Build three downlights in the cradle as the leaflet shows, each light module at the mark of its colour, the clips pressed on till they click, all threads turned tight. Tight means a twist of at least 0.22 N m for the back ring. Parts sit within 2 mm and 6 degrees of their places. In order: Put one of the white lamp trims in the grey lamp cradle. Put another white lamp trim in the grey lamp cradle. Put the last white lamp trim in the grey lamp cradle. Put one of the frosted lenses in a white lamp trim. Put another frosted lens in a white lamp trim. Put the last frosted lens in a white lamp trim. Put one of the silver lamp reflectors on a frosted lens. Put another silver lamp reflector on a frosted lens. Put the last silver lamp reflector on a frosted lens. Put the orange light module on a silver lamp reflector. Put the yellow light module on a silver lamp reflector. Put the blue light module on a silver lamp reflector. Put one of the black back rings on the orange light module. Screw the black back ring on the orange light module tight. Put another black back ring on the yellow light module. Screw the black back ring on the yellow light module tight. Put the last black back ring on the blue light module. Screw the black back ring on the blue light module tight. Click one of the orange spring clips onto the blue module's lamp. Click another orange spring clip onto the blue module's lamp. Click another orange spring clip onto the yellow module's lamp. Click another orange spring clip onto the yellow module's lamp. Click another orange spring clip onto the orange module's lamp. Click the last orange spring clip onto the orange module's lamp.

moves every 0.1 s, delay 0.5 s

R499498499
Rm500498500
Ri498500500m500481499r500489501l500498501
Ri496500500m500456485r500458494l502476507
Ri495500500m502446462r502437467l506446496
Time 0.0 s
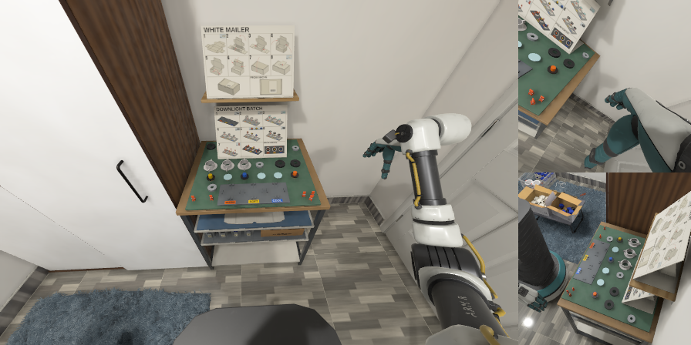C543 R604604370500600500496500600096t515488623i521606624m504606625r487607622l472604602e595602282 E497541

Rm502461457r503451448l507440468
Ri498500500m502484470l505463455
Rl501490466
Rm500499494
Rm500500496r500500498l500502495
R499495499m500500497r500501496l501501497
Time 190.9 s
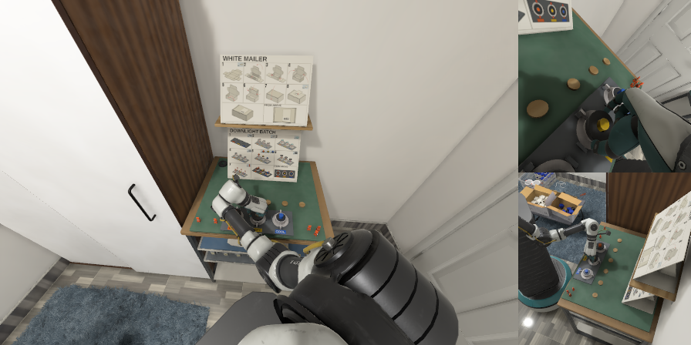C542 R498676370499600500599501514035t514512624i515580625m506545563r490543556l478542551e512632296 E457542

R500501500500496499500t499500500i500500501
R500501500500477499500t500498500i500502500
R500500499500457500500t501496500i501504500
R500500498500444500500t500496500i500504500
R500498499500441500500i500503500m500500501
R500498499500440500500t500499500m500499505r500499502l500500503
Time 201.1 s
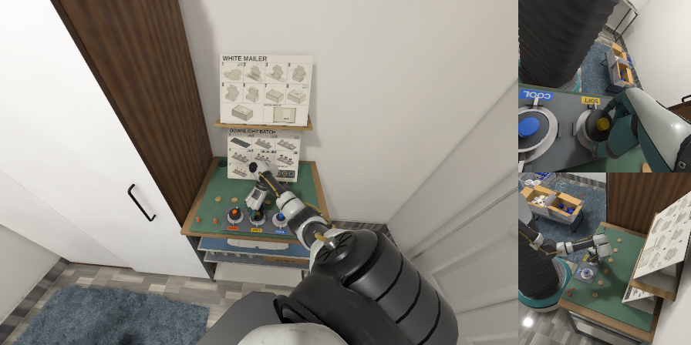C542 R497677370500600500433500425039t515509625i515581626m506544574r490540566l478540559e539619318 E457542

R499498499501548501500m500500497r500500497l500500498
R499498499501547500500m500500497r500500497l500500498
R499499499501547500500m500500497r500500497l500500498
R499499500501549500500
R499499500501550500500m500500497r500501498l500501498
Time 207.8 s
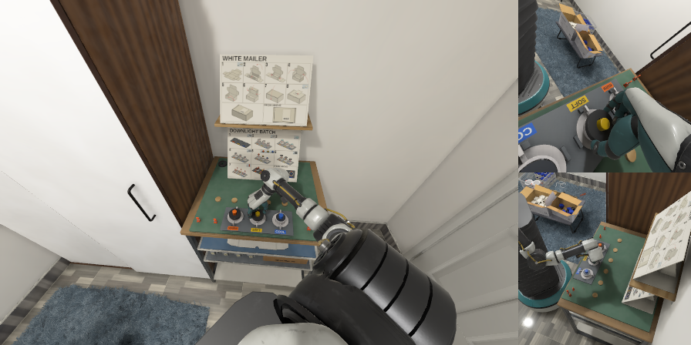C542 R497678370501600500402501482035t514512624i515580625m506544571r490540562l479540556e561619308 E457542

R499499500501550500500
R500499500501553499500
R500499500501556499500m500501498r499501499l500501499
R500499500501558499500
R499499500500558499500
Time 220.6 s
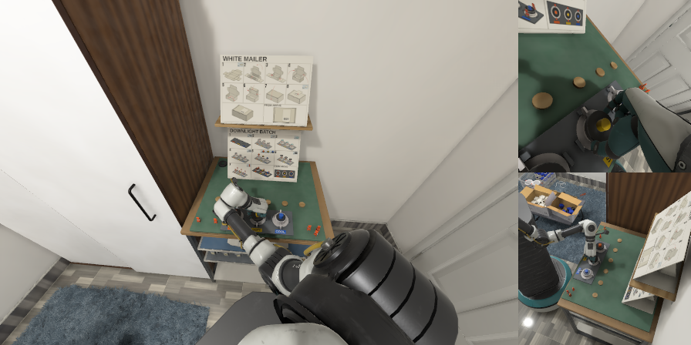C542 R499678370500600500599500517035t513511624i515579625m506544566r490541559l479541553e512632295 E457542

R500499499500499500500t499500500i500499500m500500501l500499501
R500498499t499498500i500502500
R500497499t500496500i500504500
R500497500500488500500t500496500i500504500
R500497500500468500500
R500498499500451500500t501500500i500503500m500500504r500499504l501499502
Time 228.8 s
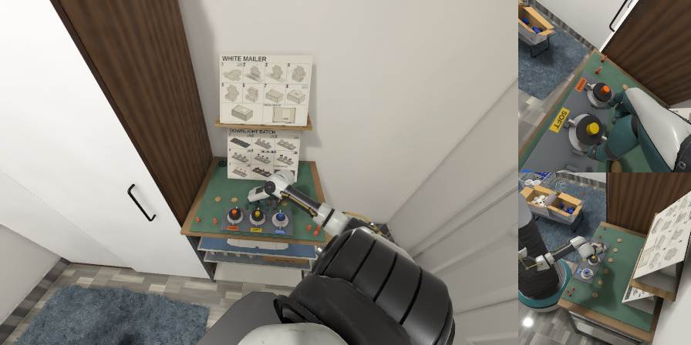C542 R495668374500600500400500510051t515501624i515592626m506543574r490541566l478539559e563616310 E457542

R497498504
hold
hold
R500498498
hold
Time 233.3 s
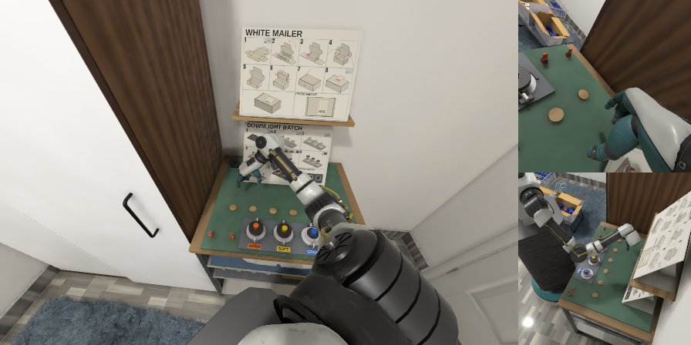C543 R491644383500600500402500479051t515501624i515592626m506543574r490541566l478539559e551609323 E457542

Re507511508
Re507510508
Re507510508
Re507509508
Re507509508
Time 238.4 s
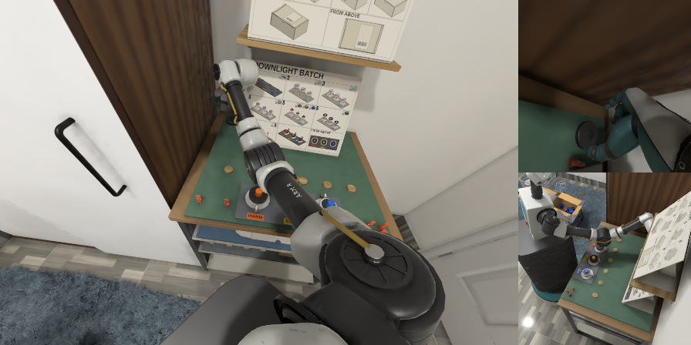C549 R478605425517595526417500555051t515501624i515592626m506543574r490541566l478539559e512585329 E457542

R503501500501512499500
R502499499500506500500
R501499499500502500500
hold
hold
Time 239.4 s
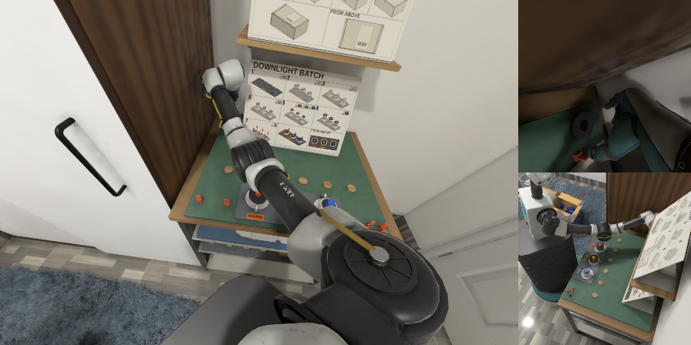C549 R482607429529594518448500585051t515501624i515592626m506543574r490541566l478539559e506582328 E457542

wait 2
R500504499499502502500t500504500i500497500
R500512499498503504500
R500519499497504505500i501497500
R501522498497504505500t500503500
R500519498498503504500t500509500i500492500m500500498r500500498l501500499
R501515498t500503500i500498500m499500500r499500500l501500500
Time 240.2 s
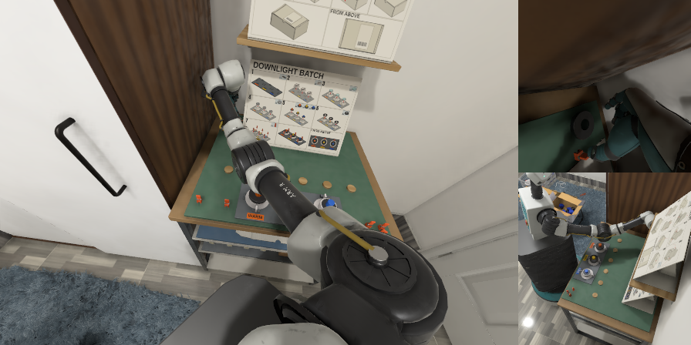C549 R483607428529594517448500586050t515502624i515591626m506543574r490541566l478539559e506583328 E457542

R500507498t500498500i500502500m500500501
R500503498
Rr500500501
hold
hold
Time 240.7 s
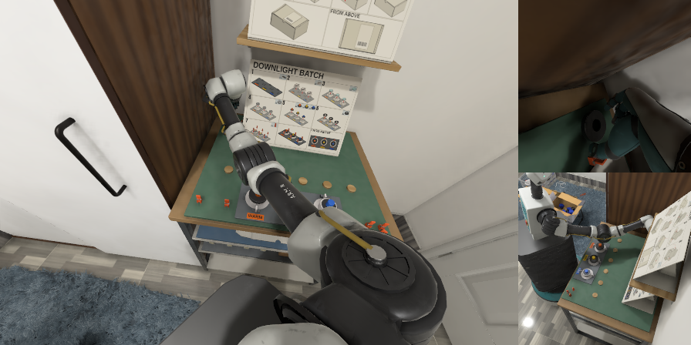C549 R482617428523597512453500588038t515510625i515584626m506543573r490540565l479539559e507585327 E457542

Rt500504500i500497500
hold
Rt500504500i500497500
Rt500504500i500497500
Ri500497500
Rt500503500i500496500
Rt500502500i500498500
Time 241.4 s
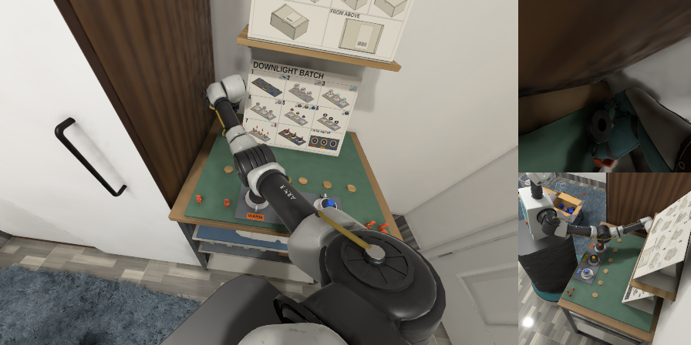C549 R482619428523597512453500588042t515508625i515586626m506543574r490540566l479539559e507586327 E457542

Rt500509499i500492499m500500498r500500498l500500499
Rt501515498i501485498m500500497r500500497l500500497
Rt501516498i501484498m500500497r500500497
Rt501519498i501482498m500500497r500500497l501500497
R500492497500498499500m500500497r500500497
R498486496501495498500t501519497m500500497r500500497l501501498
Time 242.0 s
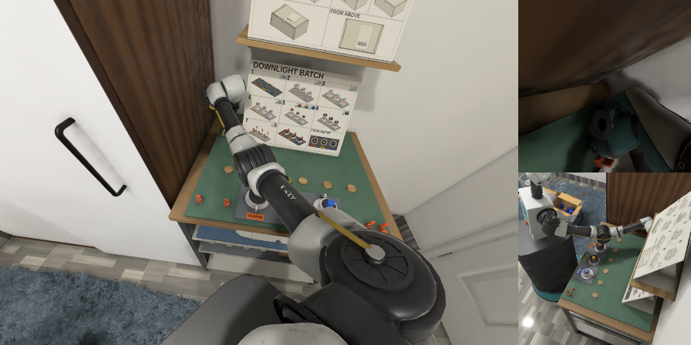C549 R482619428523597512453500588037t515512625i515583626m506543574r490540566l479539559e507586327 E457542

R495480494501490496500i502482498m500500497r500500497l500500498
R493479492501486495500
R490474488502484494500m500500497r500501497l500500498
R490471484502485495500
R490468481502489497500m500500497l500501498
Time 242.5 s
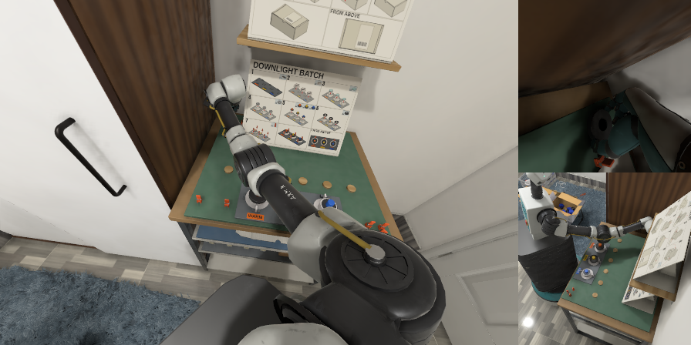C549 R482618428523596512452501587034t515513625i515582625m506544569r490540561l479540555e507585327 E457542

R493466479501493500500
R496466477499495503500m500501498r500501499l500501499
R499469476497494503500
R503473475496490503500
R506478474495486502500r499502499l500501500
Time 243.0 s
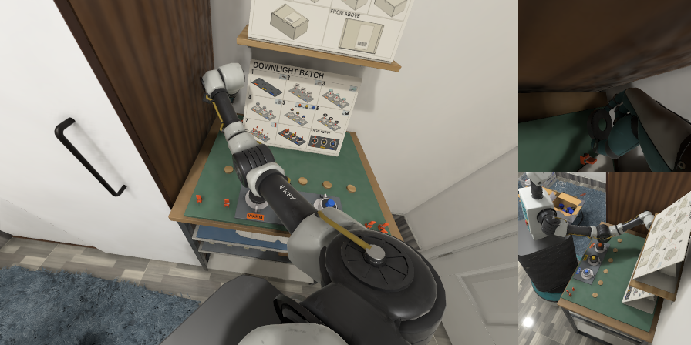C549 R478606424527594521433503574034t515514624i515582625m506544565r490541557l479540552e506586326 E457542

R510483476495482502500
R511488478495481502500
R513492480496480502500
R514494482497480501500
R516496482497480501500
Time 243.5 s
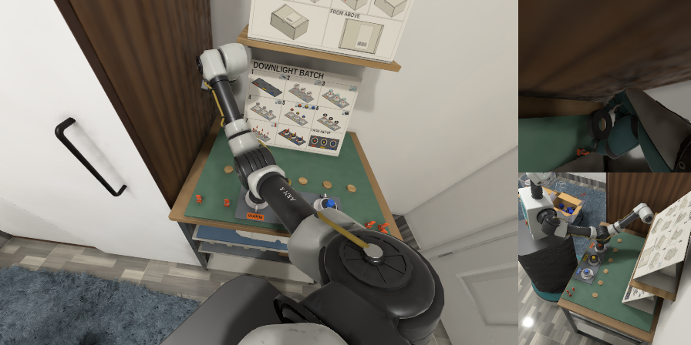C549 R477592413521595522423502564034t515514624i515582625m506545563r490542556l478541551e510588327 E457542

R518497481497480502500
R520498481497482502500
R523499480498483502500
R524501479498485503500
R525502479499487503500
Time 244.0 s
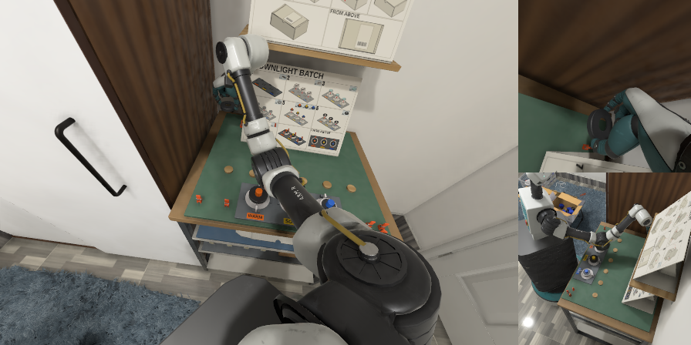C549 R482588403512597522406504535034t515514624i515582625m506545563r489543556l478542551e523590330 E457542

R527506479499488503500
R528511480500488502500
R526519485502487501500
R522525491503486501500
R514525496503488500500
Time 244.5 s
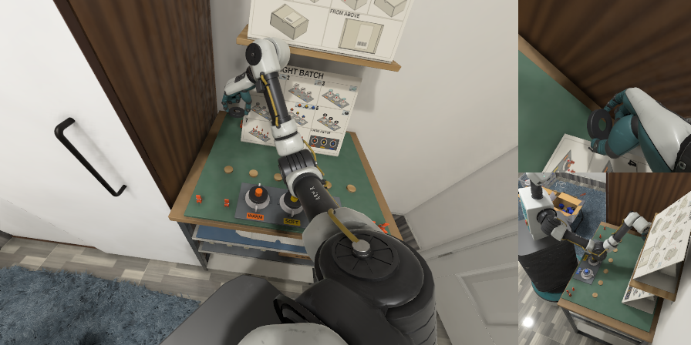C549 R492588393502598521400501506034t515514624i515582625m506545563r489543556l478542551e546590330 E457542

R508518499503492500500
R503509499502496500500
hold
hold
hold
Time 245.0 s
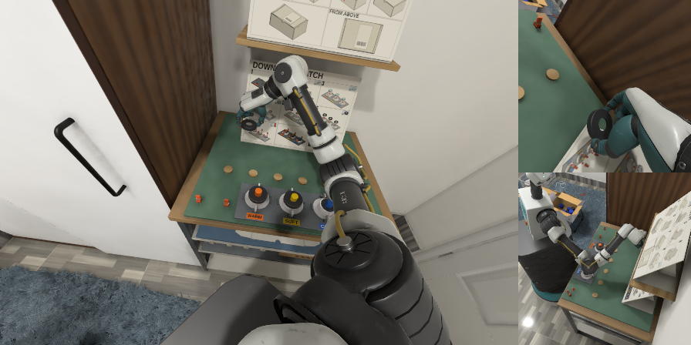C549 R504597387496597523401499484034t515514624i515582625m506545563r489543556l478542551e571586324 E457542

R500499499
hold
Re498500499
Re497498498
Re497497497
R500500498e497497497
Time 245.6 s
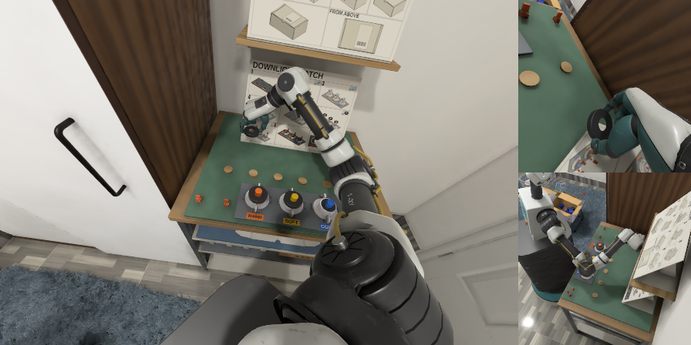C549 R505601387494597525402500479034t515514624i515582625m506545563r489543556l478542551e573585323 E457542

Re497496496
Re496495495
Re495494494
Re495493495
Re495492493
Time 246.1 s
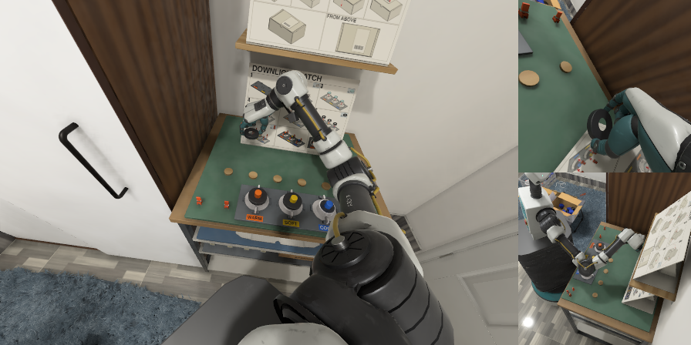C549 R504605388494597525402500479034t515514624i515582625m506545563r489543556l478542551e571588324 E457542

Re494491493
Re493490493
Re493490493
Re493489493
Re493488493
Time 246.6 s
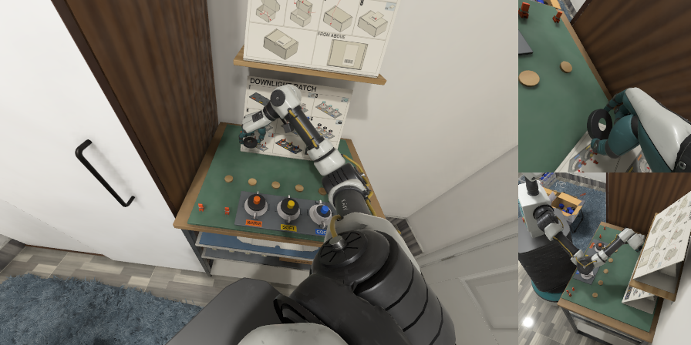C547 R501613391494597525402500478034t515514624i515582625m506545563r489543556l478542551e566593324 E457542

Re493487493
Re493487493
Re493486493
Re492486493
Re492485494
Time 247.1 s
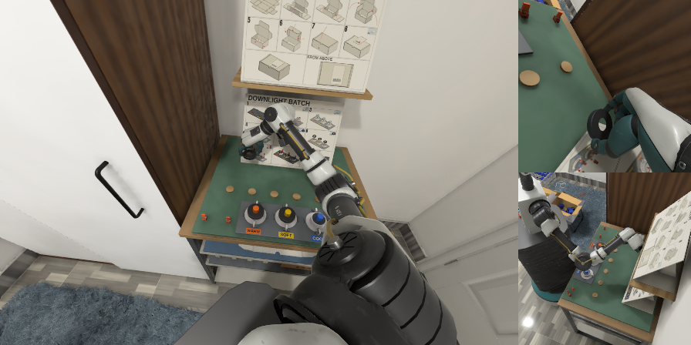C546 R497625395494597525402500478034t515514624i515582625m506545563r489543556l478542551e559599324 E457542

Re492484494
Re492483494
R500498498e492482495
Re492482495
Re492482496
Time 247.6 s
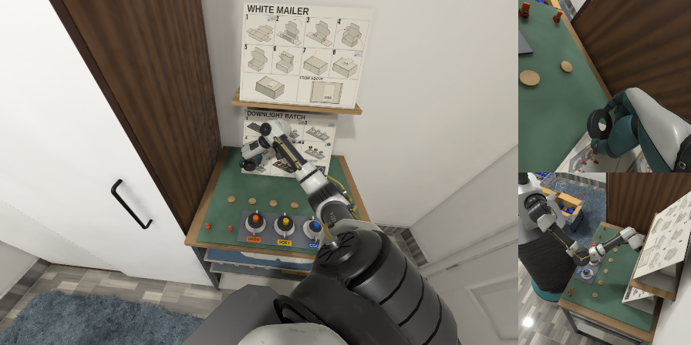C544 R493639399494597525402500478034t515514624i515582625m506545563r489543556l478542551e552606325 E457542

Re492482496
Re492481497
Re491481497
Re492482498
R500497499e493485499
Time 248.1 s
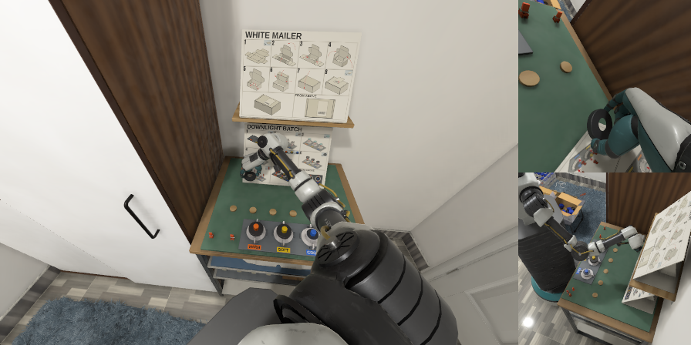C543 R491650401494597525402500478034t515514624i515582625m506545563r489543556l478542551e546609324 E457542

Re495488500
Rt502518498e495490500
Re496491500
hold
Re498494501
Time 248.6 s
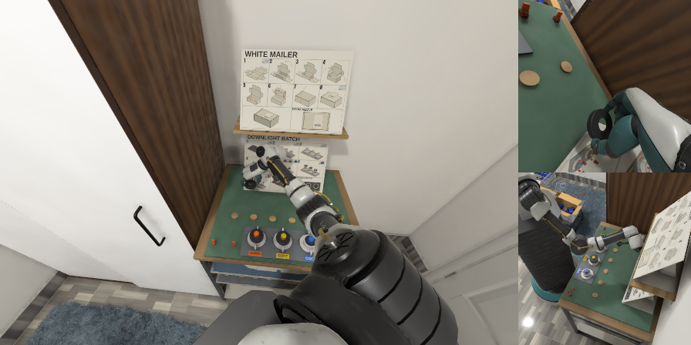C542 R490662402494597525402500478034t515514624i515582625m506545563r489543556l478542551e541612324 E457542

hold
hold
hold
hold
hold
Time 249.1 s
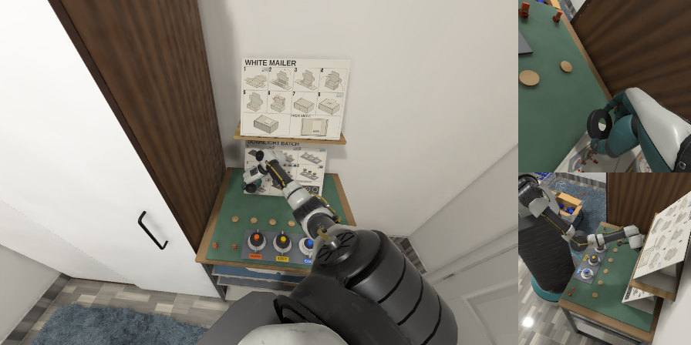C542 R489666403494597525402500478034t515514625i515582625m506545563r489543556l478542551e539613323 E457542

hold
B498501494
B496503482
B493505467
B490507453
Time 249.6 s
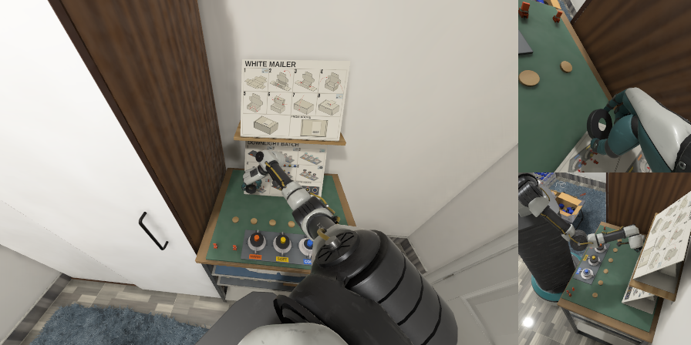C542 R489667403494597525402500478034t515514625i515582625m506545563r489543556l478542551e539613323 E457542

B487508441
B485509432
R500497498 B484511425
B483512422
B483512421
B484511424
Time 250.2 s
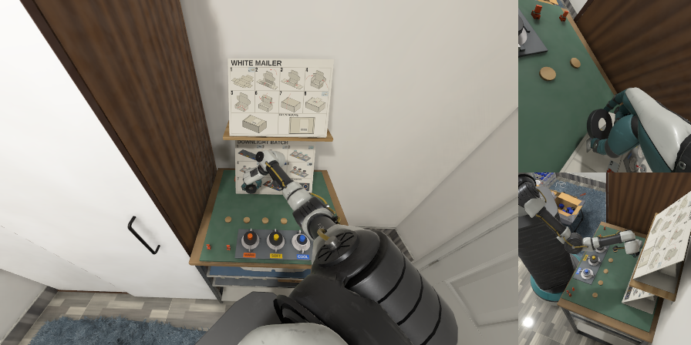C542 R490667402494597525402500478034t515514625i515582625m506545563r489543556l478542551e540614323 E457542

B485511429
B487509437
B489508447
B491506459
B494504474
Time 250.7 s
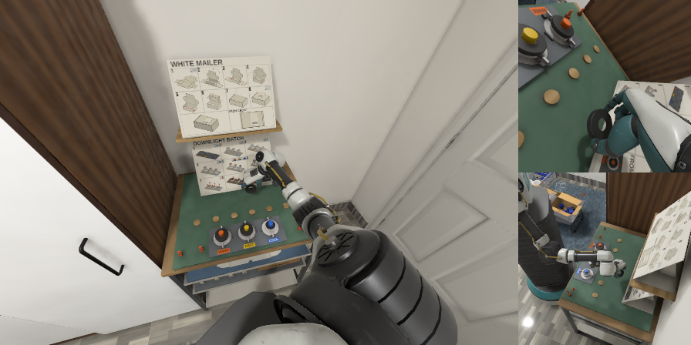C542 R489667403494597525402500478034t515514625i515582625m506545563r489543556l478542551e542614321 E457542

hold
hold
hold
hold
hold
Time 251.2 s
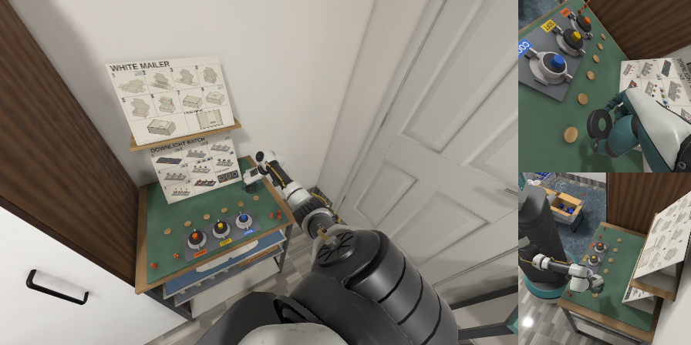C542 R489666403494597525402500478034t515514625i515582625m506545563r489543556l478542551e539613324 E457542

Rt500518497
hold
hold
hold
hold
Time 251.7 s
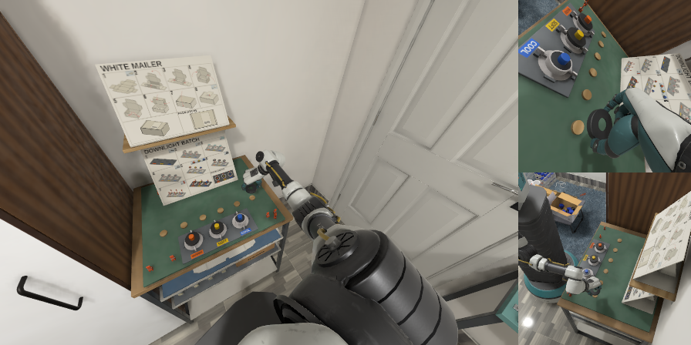C542 R489667403494597525402500478034t515514625i515582625m506545563r489543556l478542551e539613323 E457542

R499496496
R498493491500502500500
R494492478500504500500
R489492464500507500500
R485495453500509500500
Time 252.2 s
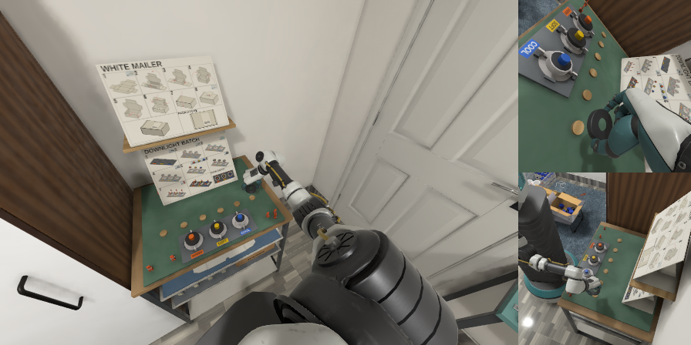C542 R489667403494597525402500478034t515514624i515582625m506545563r489543556l478542551e539613323 E457542

R483496448500510500500
R482499446500510500500
R481502447500510500500
R484507455500509500500
R487511464500508500500
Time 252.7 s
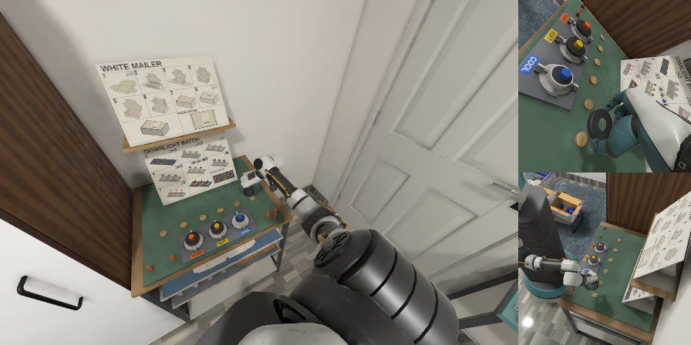C542 R485664391497597526401500486034t515514624i515582625m506545563r489543556l478542551e548620314 E457542

R492511478500505500500
R496508490
hold
R500501500499500500500
hold
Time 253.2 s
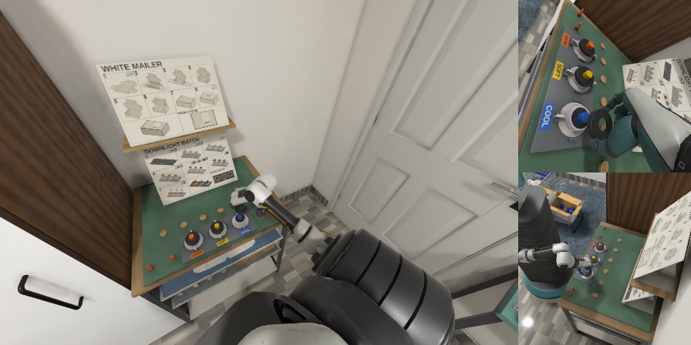C542 R478667368501597526400500503034t515514624i515582625m506545563r489543556l478542551e550631296 E457542

R499499499500500500500
R499498499
R499499499
R499500499
R499502499
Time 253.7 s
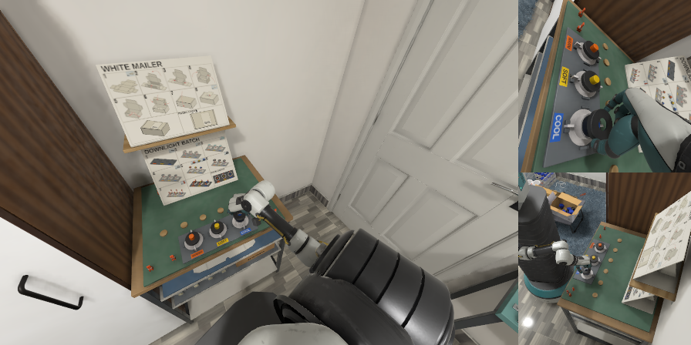C542 R477669366501597525400500505034t515514624i515582625m506545563r489543556l478542551e549632293 E457542

R499503499t502518497
R500504499
R500504499
R500504499
R499504499
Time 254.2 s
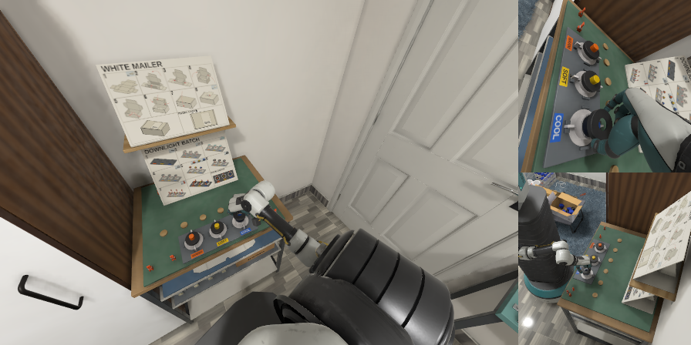C542 R477670365501597526400500505034t515514624i515582625m506545563r489543556l478542551e549632292 E457542

R499504499
R499504500
R499504500
R499504499
R499504499
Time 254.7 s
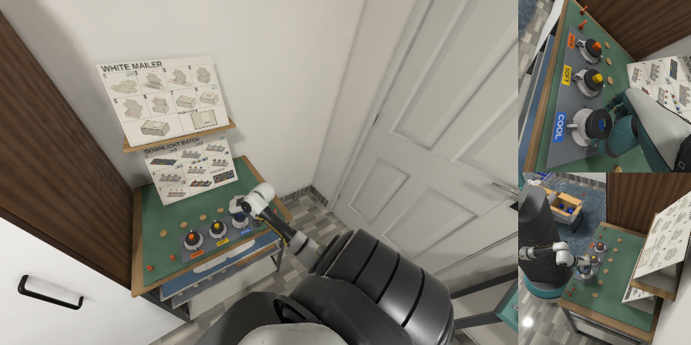C542 R477673365501597526400500505034t515514624i515582625m506545563r489543556l478542551e548633292 E457542

hold
R500501499
R500500499
hold
hold
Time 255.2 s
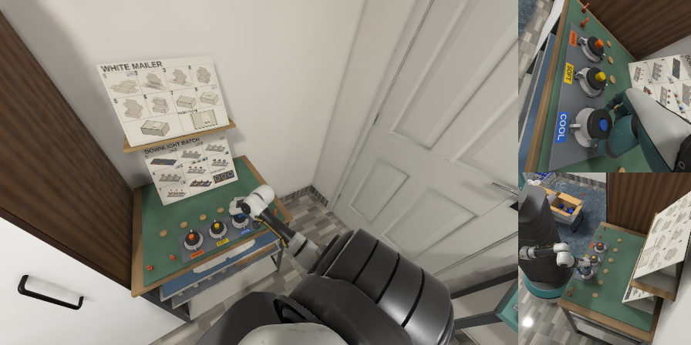C542 R477675365501597526400500505034t515514624i515582625m506545563r489543556l478542551e547633291 E457542

hold
hold
R499499500
R498499501
hold
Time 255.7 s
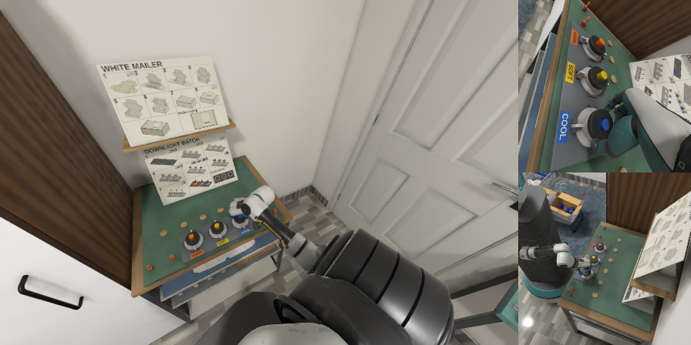C542 R477676365501597526400500505034t515514624i515582625m506545563r489543556l478542551e547633291 E457542

hold
hold
R499499499500502500500
R499499500500508500500
R498500500500516500500
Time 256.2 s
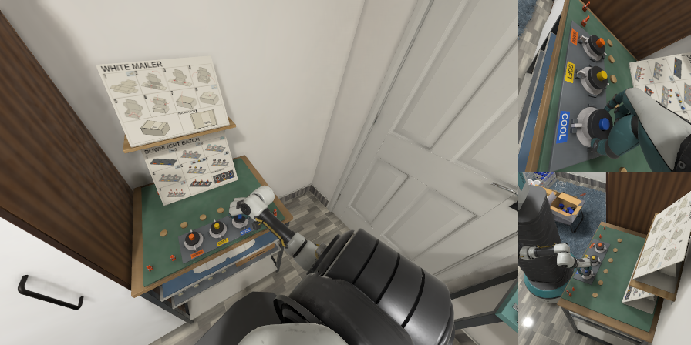C542 R477676366501597526400500505034t515514624i515582625m506545563r489543556l478542551e547633291 E457542

R498500500500520500500
R498501499500522500500
R498501500501522500500
R498501500501522500500
R498500500500521499500
R499500501500520500500
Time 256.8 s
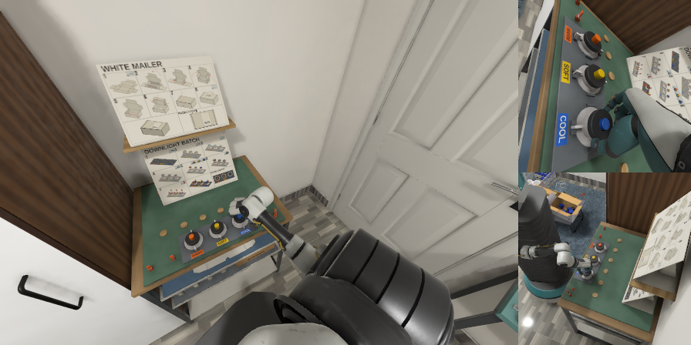C542 R477677366506597525402500522034t515514624i515582625m506545563r489543556l478542551e544635287 E457542

R499500501500513500500
R500500500501506500500
R500500500
hold
hold
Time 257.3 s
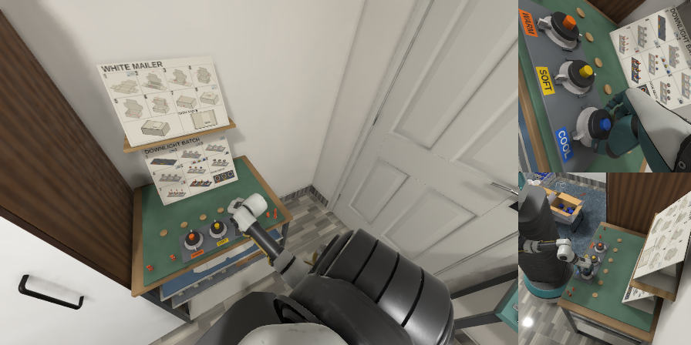C542 R477677366514597521415500553034t514514624i516582625m506545563r489543556l478542551e534639279 E457542

Rt501509499i500491499
R500500500500499500500t499500500i500500501
Rt500498500i500502500
R500499499t500496500i500504500
R499496499t500490500i500508499m500499503r500499502l500499501
R499493499i500508500m500499506r501496504l501498505
R499493500497500502500t500495500i499503500m500500506r500499505l500499503
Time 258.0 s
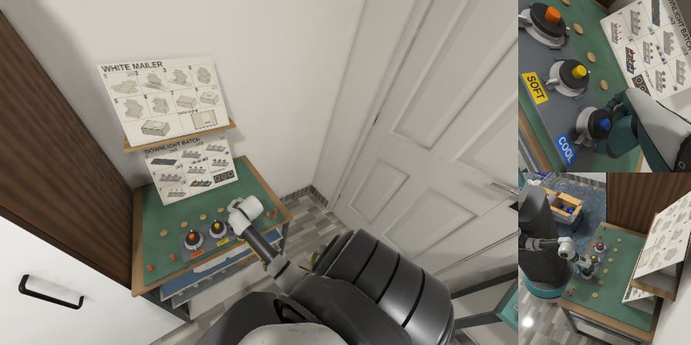C542 R477677367515597521420500560035t515513624i516582625m506545563r489543556l478542551e533639278 E457542

R500496501494500504500m500500506r500499503l501499505
R501497503490500508500m500500506r500501504l500500503
R501498503487500510500
R501498503488500509500r500501503l500500502
R500498501490497507500r500500502
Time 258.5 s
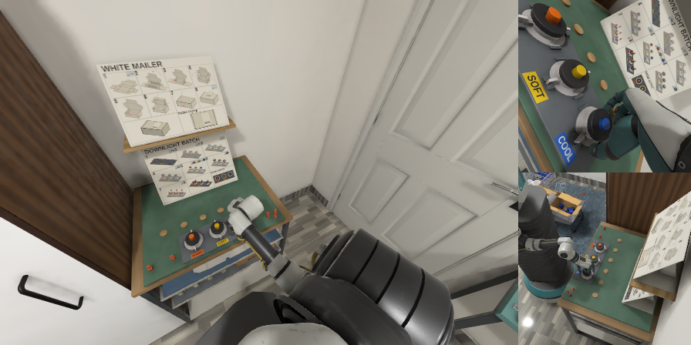C542 R477676366514597520419500559049t515503624i515592625m506544568r490541560l478540554e534639279 E457542

R499498499494481503500
R499499499498463501500r500499501l501499501
R499499499500453500500r500499501
R500499500500451500500
R499499499500450500500
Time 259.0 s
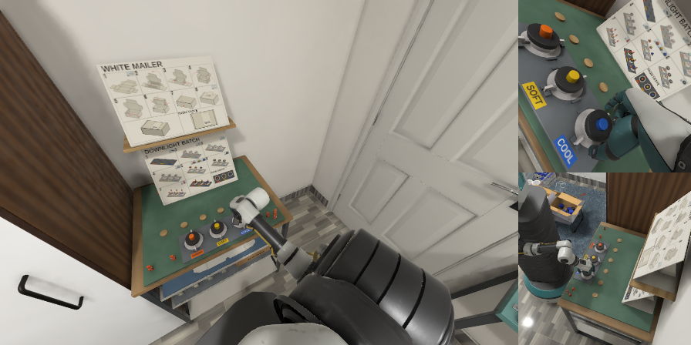C542 R477676367502600503419500559049t514503624i515590625m506544574r490542564l478540558e542635289 E457542

R499499499500450501500
R499499498500450501500
R499499498500450500500
R500499498500450500500
R499499498500453500500
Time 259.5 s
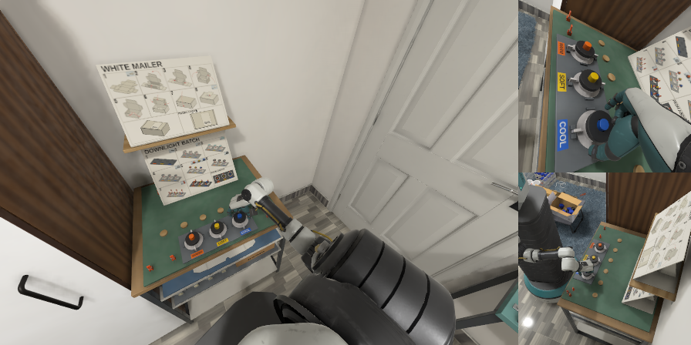C542 R477676367501600500401501489049t515503624i515590625m506544574r490540566l479539559e541628305 E457542

R500498498499469499500
R500498498500487499500
hold
hold
hold
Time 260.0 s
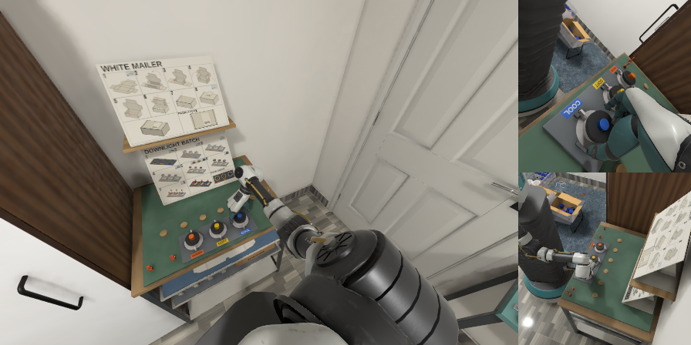C542 R477676366499600500436500423049t515503624i515590625m506544574r490540566l479539559e520620317 E457542

hold
R499499499500501500500t500506500i500496500
R499499499500502500500
R500498499500505500500i500496500
R500498499500511500500t500505500i500495500
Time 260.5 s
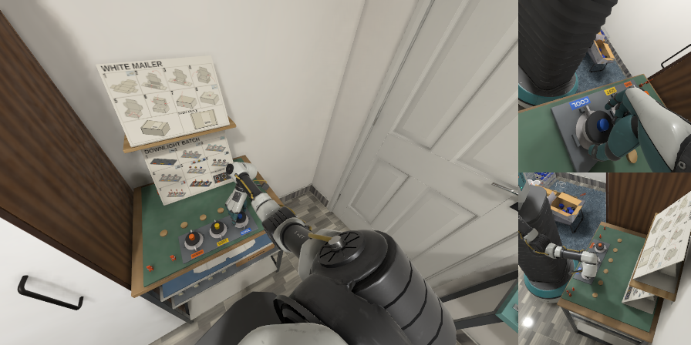C542 R477676366500600500452500412049t515503624i515590625m506544574r490540566l479539559e516619318 E457542

R501499499500529500500
R501499499500546499500t500499500i500495500
R501499498500557500500t501498500i500495500
R499498499501559500500t501502500i501497500
R499498499501559501500t501509500i501492500m500500498r500500498l500500498
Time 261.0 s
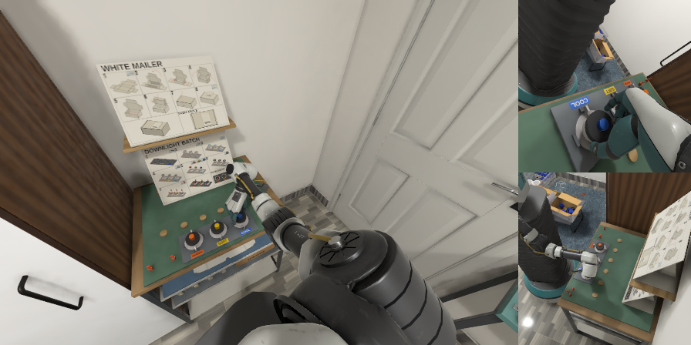C542 R477676366500600500448500415041t514509624i515586625m506544574r490540566l479539559e518619317 E457542

R499498499501558501500t501515499i501487499m500500497r500500497
R499499499500557501500t501514499i501487498m500500497r500500497l501500497
R499499500500556500500t502515499i501485498m500500497r500500497
R499499500501556500500t502516498m500500497r500500497l501501498
R499499500501557500500m500500497r500500497l501501498
